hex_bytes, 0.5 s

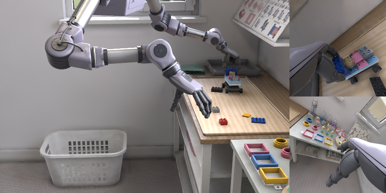R 146 478 1192, 0 100 0, 95 0 -30, 96, tips 15 -12 123, 26 105 124, 5 106 125, -16 106 122, -40 102 103. L 494 613 2159, 1 100 0, -100 1 -2, 57, tips 13 -11 124, 24 -83 125, 5 -83 125, -12 -43 55, -28 -40 51. Base. Camera 732, 0 34 94, 100 1 0

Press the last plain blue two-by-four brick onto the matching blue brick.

80080080080080080000080080080080080080080080080080080080080080080080B81F84C7E980F8038F9800800800800800800800800800800800800800800800800800800
